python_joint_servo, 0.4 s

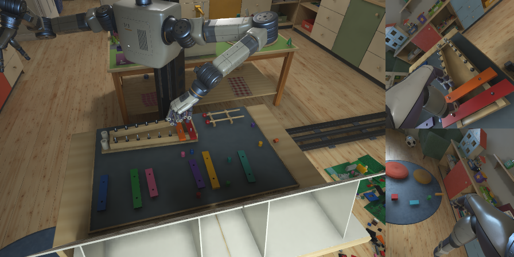R joints 69 62 -39 113 -113 96 -142, 535 -322 252, 0 0 -100, 100 0 0, 96, tips 15 -12 123, 21 106 124, 4 106 125, -13 107 122, -28 104 102. L joints 46 107 -60 125 116 -42 -39, 371 373 97, 1 0 -100, -67 74 0, 34, tips 16 -22 125, 24 -70 126, 7 -71 126, -10 -42 58, -22 -40 54. Torso joints 596. Base. Camera 1007 771 720, -66 -36 -66, -48 88 0
right.servo_j([1.198, 1.075, -0.672, 1.965, -1.980, 1.675, -2.480])
right.gripper.move(0.096)
right.move_thumb(0.015, -0.012, 0.123)
right.move_index(0.021, 0.106, 0.124)
right.move_middle(0.004, 0.106, 0.125)
right.move_ring(-0.013, 0.107, 0.122)
right.move_little(-0.028, 0.104, 0.102)
left.servo_j([0.809, 1.862, -1.039, 2.189, 2.025, -0.730, -0.687])
left.gripper.move(0.034)
left.move_thumb(0.016, -0.022, 0.125)
left.move_index(0.024, -0.070, 0.126)
left.move_middle(0.007, -0.071, 0.126)
left.move_ring(-0.010, -0.042, 0.058)
left.move_little(-0.022, -0.040, 0.054)
torso.move(0.596)
base.move(0.000, 0.000, 0.000)

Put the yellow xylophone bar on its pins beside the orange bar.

left.servo_j([0.843, 1.725, -1.027, 1.801, 2.159, -0.944, -0.976])
left.gripper.move(0.033)
left.move_thumb(0.016, -0.023, 0.125)
left.move_index(0.024, -0.071, 0.126)
left.move_middle(0.007, -0.072, 0.126)
left.move_ring(-0.010, -0.041, 0.064)
left.move_little(-0.021, -0.039, 0.059)
